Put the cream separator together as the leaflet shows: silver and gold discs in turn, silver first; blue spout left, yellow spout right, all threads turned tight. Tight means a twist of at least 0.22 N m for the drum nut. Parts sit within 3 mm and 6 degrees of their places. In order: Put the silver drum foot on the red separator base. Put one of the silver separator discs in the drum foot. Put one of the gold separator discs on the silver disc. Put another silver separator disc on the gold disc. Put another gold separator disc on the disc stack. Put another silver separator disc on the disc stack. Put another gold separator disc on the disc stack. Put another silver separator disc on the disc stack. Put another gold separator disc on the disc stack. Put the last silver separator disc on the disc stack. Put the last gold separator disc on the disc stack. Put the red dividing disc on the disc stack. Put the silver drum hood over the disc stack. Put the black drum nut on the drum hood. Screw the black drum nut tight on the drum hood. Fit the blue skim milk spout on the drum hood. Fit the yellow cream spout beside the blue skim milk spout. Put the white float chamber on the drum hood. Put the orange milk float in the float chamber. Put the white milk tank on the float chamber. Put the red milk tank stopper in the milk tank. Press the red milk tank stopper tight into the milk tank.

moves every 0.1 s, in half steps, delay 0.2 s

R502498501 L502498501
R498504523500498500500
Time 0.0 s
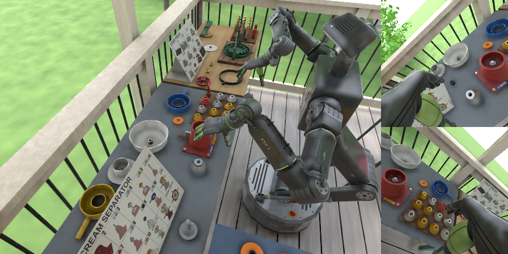C546 R571670489499600500409499540096t515488623i521606624m504606625r487607622l472604602e612621554 L520670396499600499592500460096t515512623i521394624m504394625r487393622l472396602e587661340

R494510557500494500500
R490518592500490500500
R487522612498486499500
R486526621498482499500e584554590
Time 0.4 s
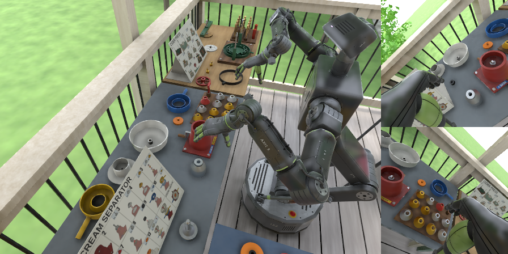C546 R569671497500600500407499537096t515488623i521606624m504606625r487607622l472604602e615623559 L520670396500600499592500460096t515512623i521394624m504394625r487393622l472396602e587661340

R483526622499480502500 L501496503
R484524620499480502500
R485524618500482500500
R487520604502486501500
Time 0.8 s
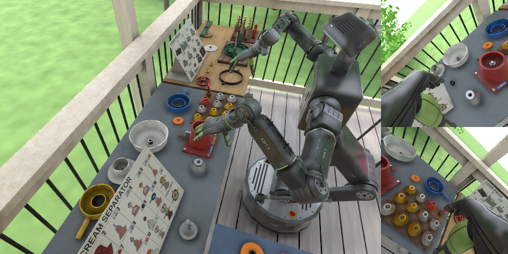C546 R566677523500600499403500525096t515488623i521606624m504606625r487607622l472604602e633635578 L520670397499600499592500460096t515512623i521394624m504394625r487393622l472396602e586661340

R489516583502490501500
R494508552
R499502522500498500500
L503498499
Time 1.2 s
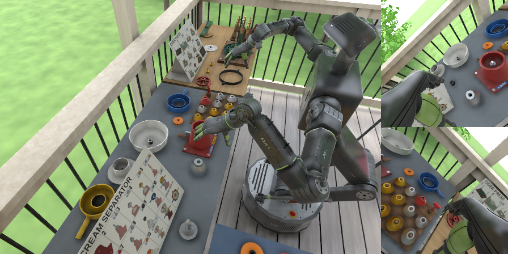C546 R563682544500600500401500516096t515488623i521606624m504606625r487607622l472604602e647644586 L520670397500600499592500460096t515512623i521394624m504394625r487393622l472396602e587661340

hold
hold
hold
hold
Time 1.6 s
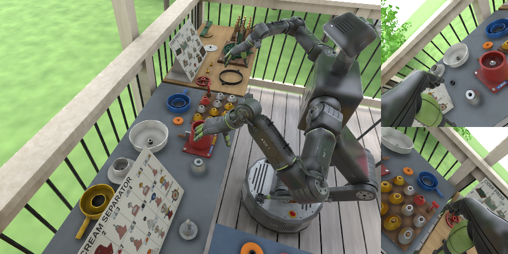C546 R563682545500600500401500515096t515488623i521606624m504606625r487607622l472604602e648645587 L520670396500600499592500460096t515512623i521394624m504394625r487393622l472396602e586661340

R504496502
hold
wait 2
R502496501e503488499 L502494501
R502486501e503480499 L502484501e501484498
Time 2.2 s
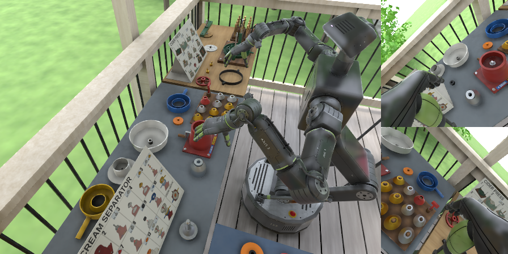C546 R563682545500600500401500515096t515488623i521606624m504606625r487607622l472604602e649645587 L520670397500600499592500460096t515512623i521394624m504394625r487393622l472396602e586661340

R502470501e500474500 L502470501e501472498
R502460501e500464500 L502458501e503456499
R502450501e500458500 L502448501e509434495
R502454501e500460500 L502452501e506442496
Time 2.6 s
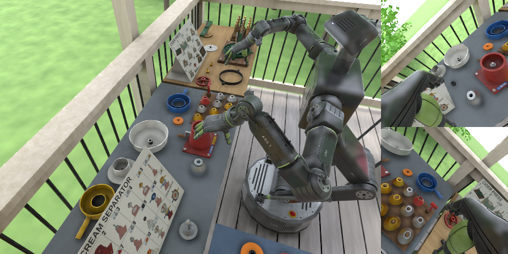C546 R563677545500600500401500515096t515488623i521606624m504606625r487607622l472604602e649642586 L520666396500600499592500460096t515512623i521394624m504394625r487393622l472396602e587658340

R502458501e500462500 L501458503e503456499
R502460501e500462500 L503462503e500460500
R502462501e502464501 L502462501e500462500
R503464499e502464501 L502462501e500466500
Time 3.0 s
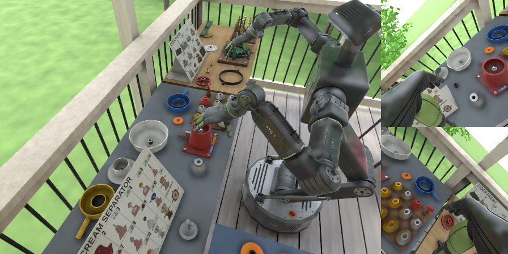C546 R563668545500600500401500515096t515488623i521606624m504606625r487607622l472604602e649633586 L520656397500600499592500460096t515512623i521394624m504394625r487393622l472396602e588646339

R504464500e502466501 L502462501e499468502
R504464502e502466501 L504464502e500468500
R502466501e502466501 L504464502e500466500
R502466501e500466500 L504464502e500468500
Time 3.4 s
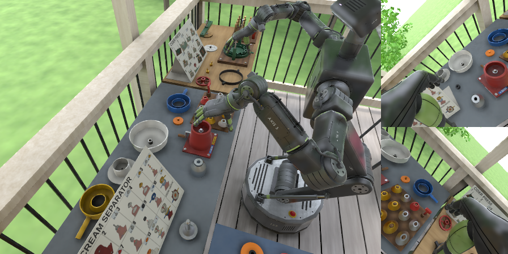C546 R563660545500600500401500515096t515488623i521606624m504606625r487607622l472604602e649625586 L519649397500600499592500460096t515512623i521394624m504394625r487393622l472396602e588638339

R502468501e500470500 L502466501e500470500
R504468502e502470501 L502468501e500472500
R504468502e502470501 L502468501e500470500
R504468502e499468502 L504466500e500468500
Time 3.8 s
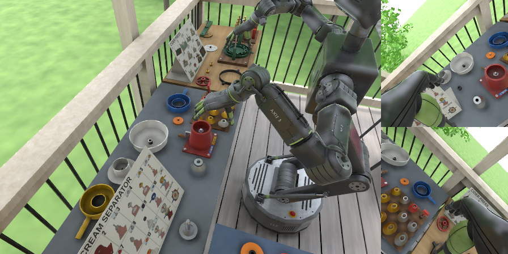C546 R563653545500600500401500515096t515488623i521606624m504606625r487607622l472604602e649617586 L519641397500600499592500460096t515512623i521394624m504394625r487393622l472396602e588631339

R502464501e499466502 L504462500e500468500
R503468499e501464503 L504468502e491486505
R503480499e500472500 L502478501e490500509
Le494504504
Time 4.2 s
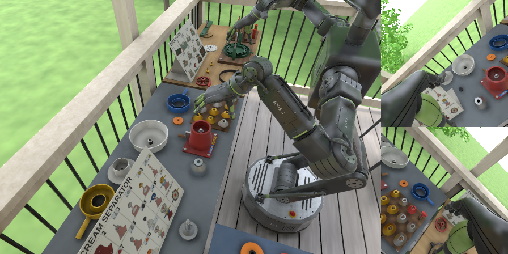C546 R563646545500600500401500515096t515488623i521606624m504606625r487607622l472604602e649610586 L520634396500600499592500460096t515512623i521394624m504394625r487393622l472396602e588624339

R504498502
hold
hold
hold
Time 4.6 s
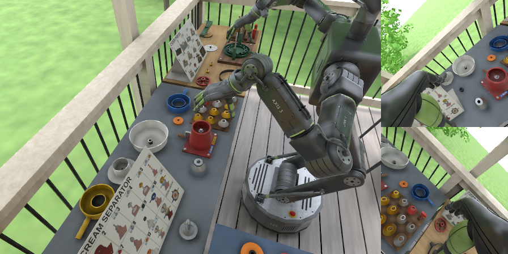C546 R563645545500600500401500515096t515488623i521606624m504606625r487607622l472604602e649607586 L519633397500600499592500460096t515512623i521394624m504394625r487393622l472396602e586625340

L504498502
Li501500500r500505501
Lm501500500r500528499l501515506
Li502500500m502500500r501560478l505546502
Lr502559452l507563478
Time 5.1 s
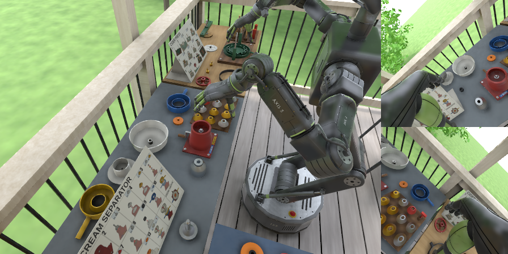C546 R563645545500600500401500515096t515488623i521606624m504606625r487607622l472604602e649607586 L519633397500600499592500460096t515512623i521394624m504394625r487394622l472396602e586625340

Lr504536447l506548454
Ll503521458
Ll501502479
Lr500499497l500499493
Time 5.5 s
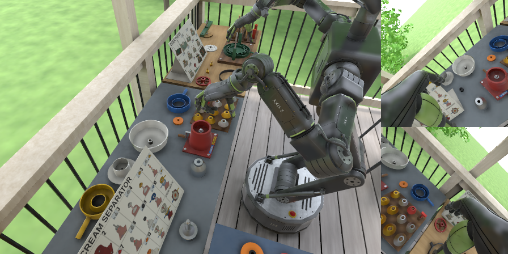C546 R563645545500600500401500515096t515488623i521606624m504606625r487607622l472604602e649607586 L520633397500600499592500460096t515512623i523394624m506394625r490460579l478460584e586625340

L502498501
L497500497l500499497
L486506492503502499500
L474516484505504498500l501500499e497508503
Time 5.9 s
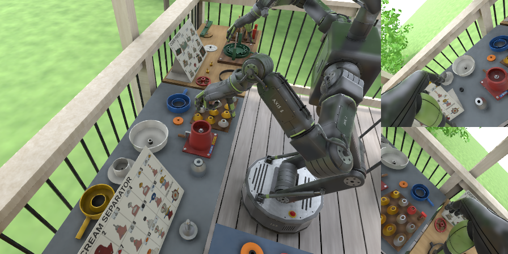C546 R563645545500600500401500515096t515488623i521606624m504606625r487607622l472604602e649607586 L519633397500600499592500460096t515512623i523394624m506394625r490460566l478461561e586624340

L461526474508504497500e499516502
L448538464510504498500e496520505
L440550453512504499500e496524505
L438564442509502500500e498530505
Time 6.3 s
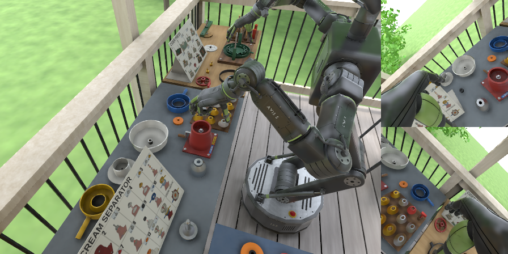C546 R563645545500600500401500515096t515488623i521606624m504606625r487607622l472604602e649607586 L514637393501600503591500458096t515512623i523394624m506394625r490459566l479461560e586626341

L438578428508500501500e498528505
L441590417505498502500e499530506
L449604407501494503500e501534507
L461612401498492505500e504534506
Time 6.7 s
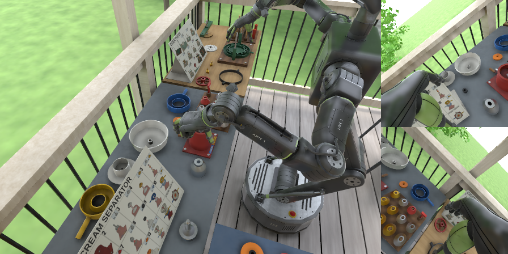C546 R563644545500600500401500515096t515488623i521606624m504606625r487607622l472604602e649607586 L500651381503599511590502456096t515512623i523394624m506394625r490459566l479461560e585632342

L476616397494492504500e504532506
L491612397490490502500e504530506
L503602405488490501500e506524505
L512590415488492501500e505522504
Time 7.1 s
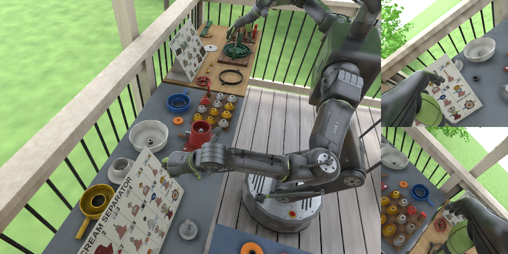C546 R563645545500600500401500515096t515488623i521606624m504606625r487607622l472604602e649607586 L490675360501599511592504460096t515512623i523394624m506394625r490459566l479461560e585639343

L516572430488494501500e505518504
L517554448489494500500
L512528468
L508512486
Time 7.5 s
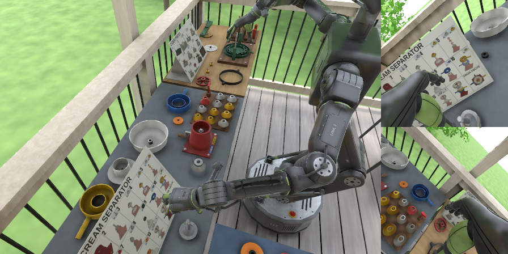C546 R563645545500600500401500515096t515488623i521606624m504606625r487607622l472604602e649607586 L491696341500600503594501466096t515512623i523394624m506394625r490459566l479461560e587644344

hold
hold
hold
hold
L504496502
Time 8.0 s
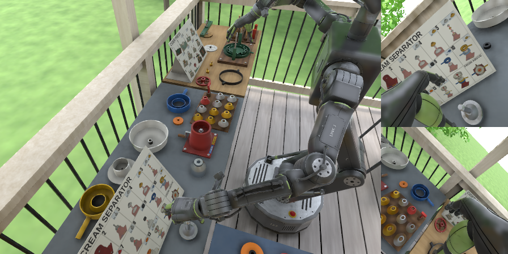C546 R563645545500600500401500515096t515488623i521606624m504606625r487607622l472604602e649607586 L493700336500600501594500467096t515512623i523394624m506394625r490459566l479461560e587645345

L505492502
hold
hold
hold
L504516502498498499500t500490501i501514501m500511500
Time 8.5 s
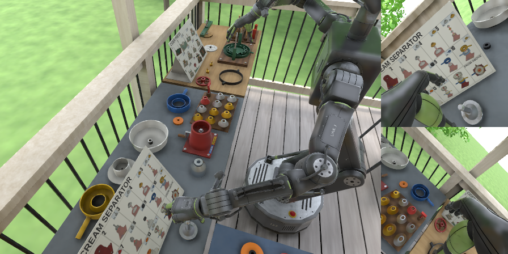C546 R563644545500600500401500515096t515488623i521606624m504606625r487607622l472604602e649607586 L493699336500600500594500467096t515512623i523394624m506394625r490459566l479461560e587645344

L503534503t500488501i501515501m500512500
L503540503t500487501i500513500m500512500
L502532501t500488500i500511500m500512500
L504518502t500487500i500512500m500512500
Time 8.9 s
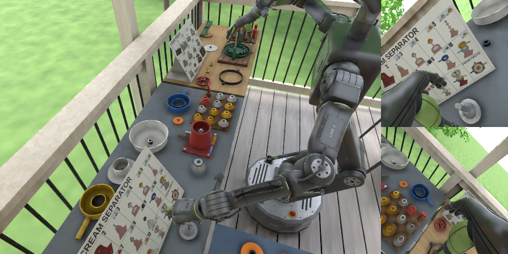C546 R563644545500600500401500515096t515488623i521606624m504606625r487607622l472604602e649607586 L493704336500600500595500468081t515502624i524408625m506404625r490459566l479461560e587647345

Lt500488500i500512500m500512500
Lt500488500i500512500m500512500
Lt500489500i500511500m500512500
Lt500490500i500505500m500511500
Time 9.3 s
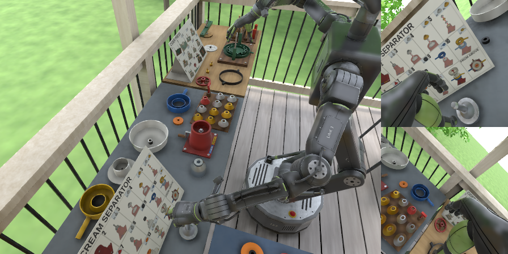C546 R563645545500600500401500515096t515488623i521606624m504606625r487607622l472604602e649607586 L493708336500600500595500468053t515488624i524422625m506418625r490459566l479461560e586649347

Lt500496500i500504500m500505500
Lt500497500m501503500
Lt500499500
L506512501t501488497i499507498m500507498r500500498l500499499
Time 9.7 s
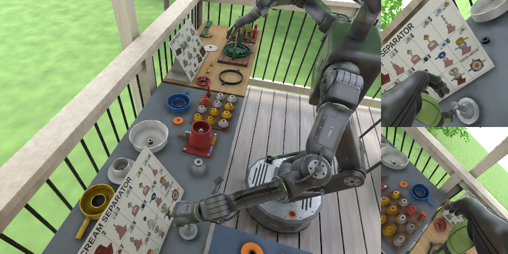C546 R563644545500600500401500515096t515488623i521606624m504606625r487607622l472604602e649607586 L493708336500600500595500468034t515478624i524430625m506429625r490459566l479461560e586649347

L513532501499502502500t500498500i500500499m500501500r500501500l500499500
L512544503i500499500
L505542502m500497501r500500501l500500501
L502532501
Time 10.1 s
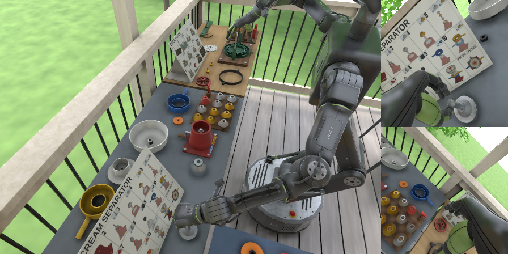C546 R563645545500600500401500515096t515488623i521606624m504606625r487607622l472604602e649607586 L494713336500600500594500467024t515472624i523433624m506433625r490460566l479460559e587651347

L502520501
hold
L504500502
hold
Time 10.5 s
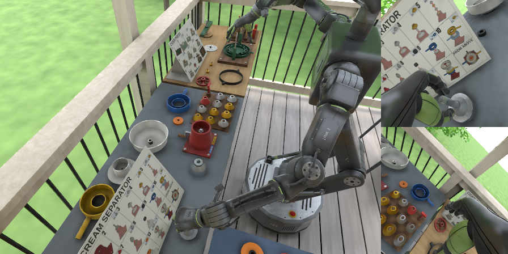C546 R563645545500600500401500515096t515488623i521606624m504606625r487607622l472604602e649607586 L494720336500600500594500467030t515475624i524431625m506431625r490460566l479461560e585655350

hold
Lt500496500i500502500m500503500
L502496501t500494500i500504500m500505500
Lt500494500i500504500m500505500
Lt500495500i500504500m500505500
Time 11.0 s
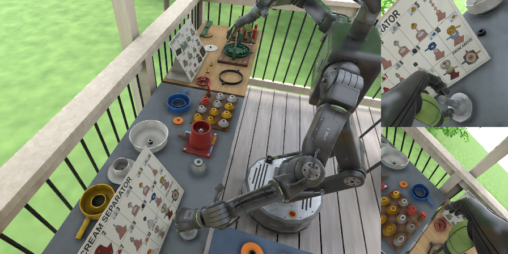C546 R563644545500600500401500515096t515488623i521606624m504606625r487607622l472604602e649607586 L494720337500600500594500467029t515475624i524431625m506431625r490460566l479461560e585655350

Lt500496500i500504500m500505500
Lt500496500i500504500m500505500
Lt500495500i500504500m500505500
Lt500500499i500504500m500505500
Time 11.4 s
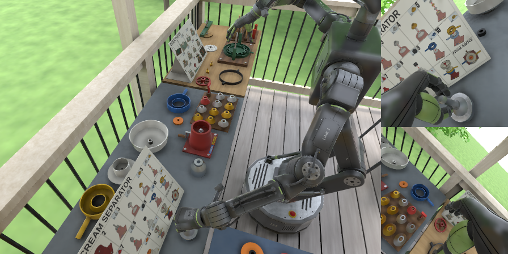C546 R563644545500600500401500515096t515488623i521606624m504606625r487607622l472604602e649607586 L494720336500600500594500467016t515468625i524436625m506438625r490460566l479461560e585655350

Lt500501500i500505500m500505500
Li500499500m500506500
Lt501493499i499501500m500501499r500500499l500500499
Lt501486496i499503498m500502497r500500497l500500498
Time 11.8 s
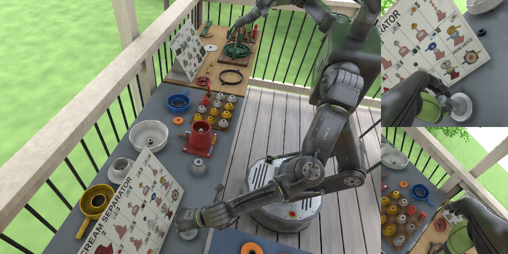C546 R563644545500600500401500515096t515488623i521606624m504606625r487607622l472604602e649607586 L494720336500600500595500467011t515468624i524440626m506443626r490460566l479461560e585655350

Lt501486496i499505498l501500497
Lt501489497m500503498r500500497
Li499507498m500504499r500500497l501499497
Lt501490497r500500497
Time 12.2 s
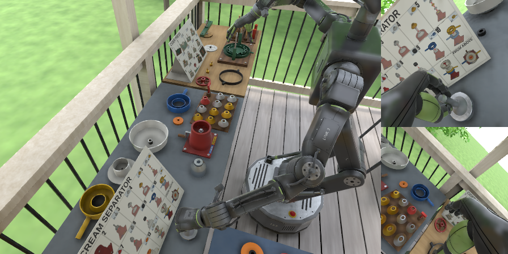C546 R563644545500600500401500515096t515488623i521606624m504606625r487607622l472604602e649607586 L495720336500600500594500467008t515465624i524440625m506444624r490460564l479460558e585655350

Lr500500497l500500498
Lt501489496r500500497l500500498
L505480502
L508460506r500499497l500499498
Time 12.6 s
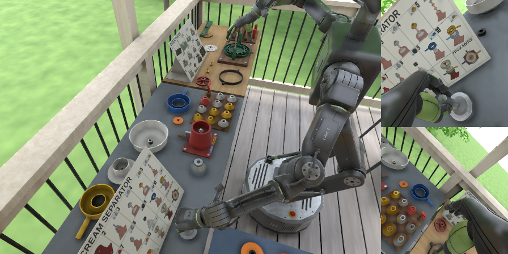C546 R563644545500600500401500515096t515488623i521606624m504606625r487607622l472604602e649607586 L494720336500600500595500467007t515465624i524440625m507445625r490460561l479460555e585655350

L518446519502498501500t501488496i498508497m499504498l500499498
L534444542502496501500t501487496i498509497e555482461
L542444558500496500500t501486495m499505497r499499499l500499498e562494469
L549444577500494500500e561494472
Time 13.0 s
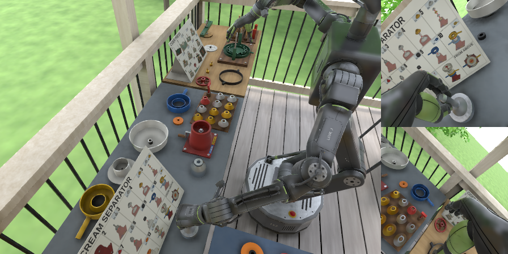C546 R563645545500600500401500515096t515488623i521606624m504606625r487607622l472604602e649607586 L496714338500600500595500468007t515464624i524440626m506445625r490459558l478459553e590652346

L552444594500494500500t502486495i498510497m500505498r500499499e556492477
L551448606503494499500m500504499r500498499
L548450613503492499500
L543454615501492498500
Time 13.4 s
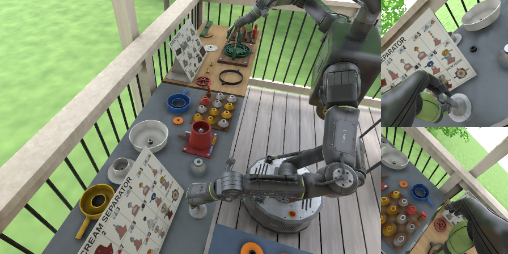C546 R563644545500600500401500515096t515488623i521606624m504606625r487607622l472604602e649607586 L506703354499600499596500471006t515463624i524439626m506446624r490458557l478458551e604650339

L536456619501492498500
L529460620503492499500
L523464620502492501500i498511496m500502499
L516470606502492501500
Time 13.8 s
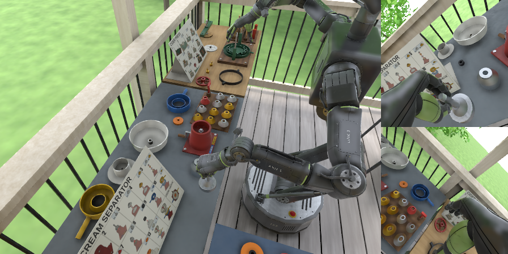C546 R563644545500600500401500515096t515488623i521606624m504606625r487607622l472604602e649607586 L515694378500600499597500477005t515463624i524439626m506447624r490457556l478458551e606650339

L510474590503492499500
L507478582501494498500e440502526
L504478585500494500500e442544546
L501476590502494501500
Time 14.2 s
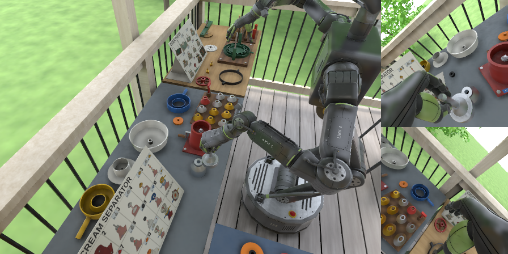C546 R563645545500600500401500515096t515488623i521606624m504606625r487607622l472604602e649607586 L518689401500600500599500483005t515463624i524440626m506447624r490457556l478458551e595645341

L496476597502496501500
L490478610502496501500
L484478620500494500500
L477482621500494500500
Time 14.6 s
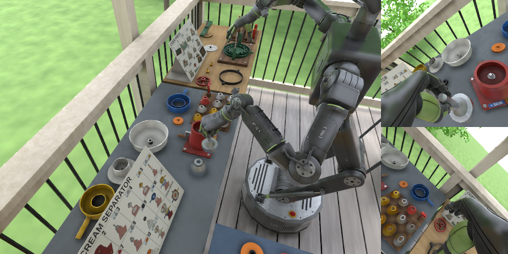C546 R563644545500600500401500515096t515488623i521606624m504606625r487607622l472604602e649607586 L518685420500600500599500488005t515463624i524440626m506447624r490457556l478458551e582657354

L473490610501496503500
L477504582501496503500
L484512550i498512496m500501500
L494508519
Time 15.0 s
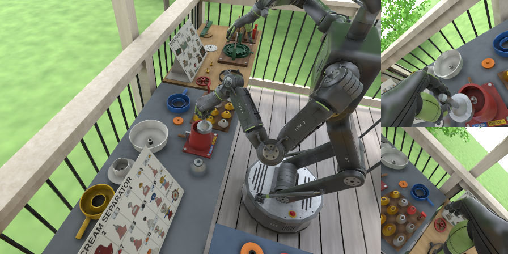C546 R563645545500600500401500515096t515488623i521606624m504606625r487607622l472604602e649607586 L513683445500600500600500492005t515463624i524440626m506447624r490457556l478458551e567666379

hold
hold
L503496499
hold
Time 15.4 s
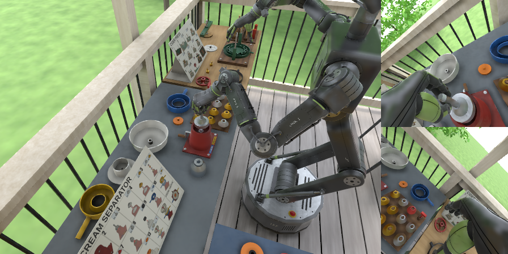C546 R563645545500600500401500515096t515488623i521606624m504606625r487607622l472604602e649607586 L510685452500600500600500493005t515463624i524440626m506447625r490457556l478458551e565668386

hold
L501496498
L501498498
hold
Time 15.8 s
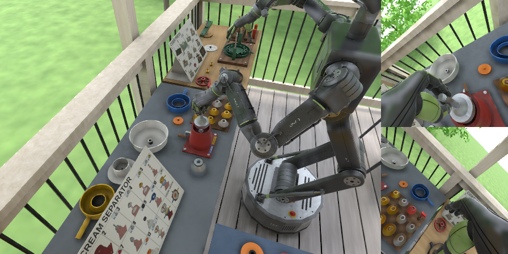C546 R563645545500600500401500515096t515488623i521606624m504606625r487607622l472604602e649607586 L510685452500600500600500493005t515463624i524440626m506447625r490457556l478458551e565668386

R503498499
hold
Lt502487496i497513495
L504502495500500504500
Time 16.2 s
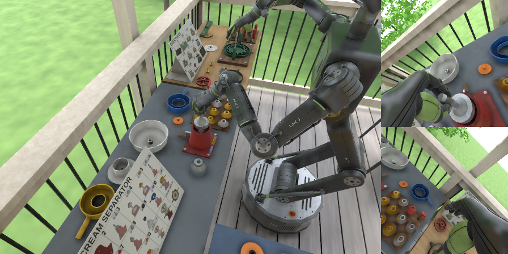C546 R563645545500600500401500515096t515488623i521606624m504606625r487607622l472604602e649607586 L510685452500600500600500493005t515463624i524440626m506447625r490457556l478458551e566668386

L507508490502500510500
L508520488504500511500
L505530494
L503524499
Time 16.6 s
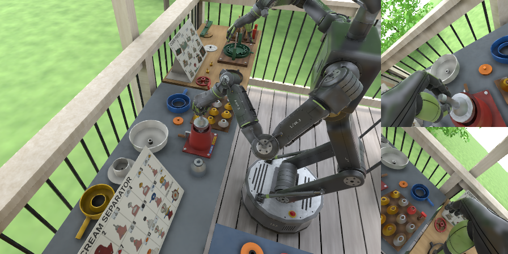C546 R563645545500600500401500515096t515488623i521606624m504606625r487607622l472604602e649607586 L511687451496600501600504493005t514464624i523440626m506447625r490457556l478458551e567669384

hold
L502498501
hold
hold
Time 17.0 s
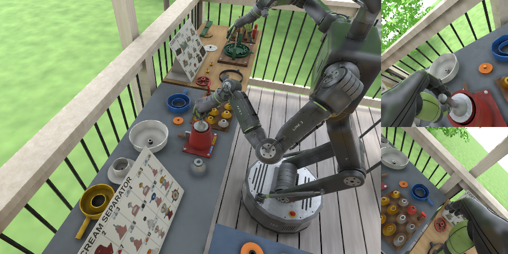C546 R563645545500600500401500515096t515488623i521606624m504606625r487607622l472604602e649607586 L511692450494600502600506493005t514464624i523440626m506447625r490457556l478458551e570671382

L503498499
L501504498
L501506498500512500500
L501504498500528500500
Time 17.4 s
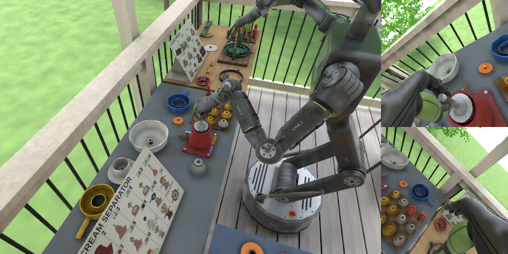C546 R563645545500600500401500515096t515488623i521606624m504606625r487607622l472604602e649607586 L511692450494600502600506493005t514464624i523440626m506447625r490457556l478458551e570671382

L502502496500536500500
L502502496501538498500
L501500498501530498500
L501500498500520500500m501500500
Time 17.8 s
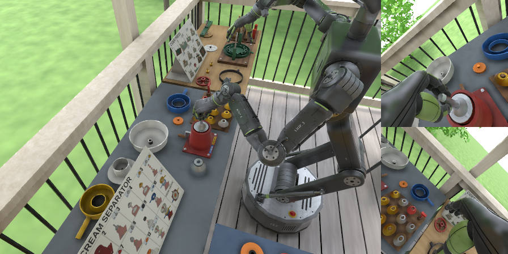C546 R563645545500600500401500515096t515488623i521606624m504606625r487607622l472604602e649607586 L511693450494600503597506476005t515464624i523440626m506447624r490457556l478458551e571669377

L501502498500514500500
L503500499500514500500
L503500499500512500500
L501500498500512500500
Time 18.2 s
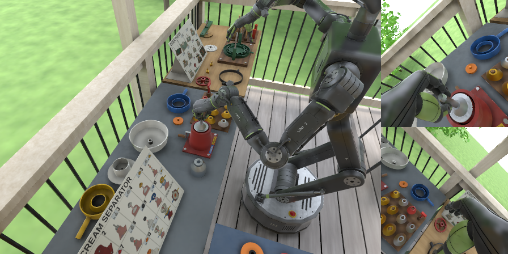C546 R563645545500600500401500515096t515488623i521606624m504606625r487607622l472604602e649607586 L510693450495600504591506460005t515464624i523440626m506447624r490457556l478458551e571667374

L501500498500520500500
L501500498500532500500
L500500500502538501500
L501498498502538501500
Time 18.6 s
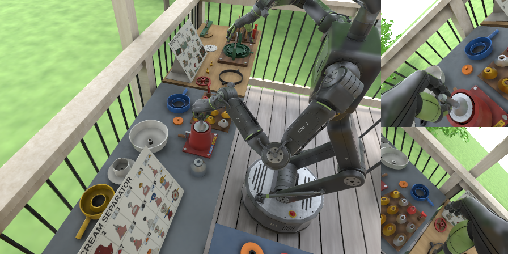C546 R563645545500600500401500515096t515488623i521606624m504606625r487607622l472604602e649607586 L510693450496600504586506449006t515464624i523440626m506447624r490457556l478458551e571665372

L501498498501538498500
L500498500500538500500
L500498500500538500500
L500498500500538500500
